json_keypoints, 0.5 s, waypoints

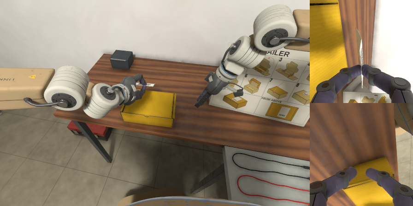R 413 -257 993, 15 26 -95, -75 66 7, 13, tips 0 -15 146, 0 14 147. L 497 -49 1040, 70 -51 -50, 50 -16 85, 0, tips 0 6 145, 0 -4 146. Base. Camera 96 -16 1407, 63 -12 -76, -19 -98 0
{"right": {"points": [395.6, -288.3, 1107.7, 425.5, -267.8, 992.1, 401.0, -246.1, 994.3], "thumb": [0.0, -15.0, 145.9], "index": [0.0, 14.4, 146.7]}, "left": {"points": [413.0, 12.3, 1100.3, 501.6, -50.8, 1048.7, 491.7, -47.7, 1031.7], "thumb": [0.0, 6.2, 145.2], "index": [0.0, -4.5, 145.8]}, "base": [0.0, 0.0, 0.000]}

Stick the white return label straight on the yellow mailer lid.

{"right": {"points": [450.8, -284.7, 1117.1, 489.7, -231.6, 1015.4, 458.5, -220.3, 1014.8], "thumb": [0.0, -16.0, 146.1], "index": [0.0, 15.5, 146.7]}, "left": {"points": [395.4, -20.9, 1093.8, 482.4, -84.6, 1040.2, 472.3, -81.0, 1023.3], "thumb": [0.0, -13.2, 134.1], "index": [0.0, 23.9, 127.6]}}
